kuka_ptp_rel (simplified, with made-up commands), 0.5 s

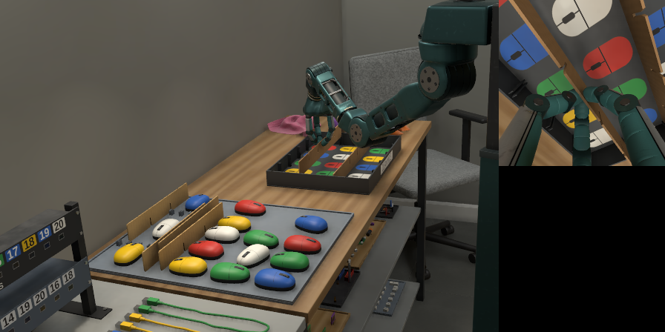R joints 15 50 77 -17 -92 -161, 621 -179 84, -5 -1 -100, -76 65 3, 0, tips 0 -7 151, 9 5 153, -6 3 151. Torso joints 545. Base. Camera -669 1366 701, 69 -65 -32, -70 -71 -7

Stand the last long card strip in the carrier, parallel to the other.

PTP_REL {A1 0.06, A2 -0.66, A3 -0.63, A4 0.04, A5 1.24, A6 0.33}
GRIP(20.4)
